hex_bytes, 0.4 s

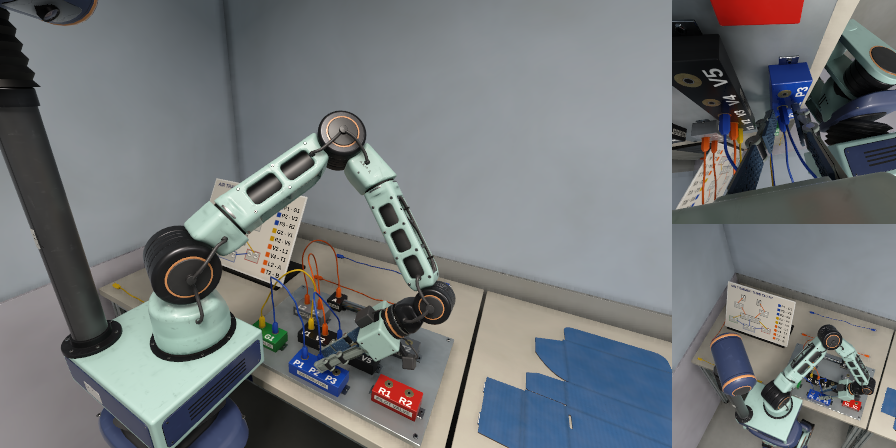R -8 550 538, -70 69 18, -25 1 -97, 28. Base. Camera 617, 1 39 92, 100 -2 0

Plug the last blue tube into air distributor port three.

7CA7ED6907ED7FA7EDCBD800800800
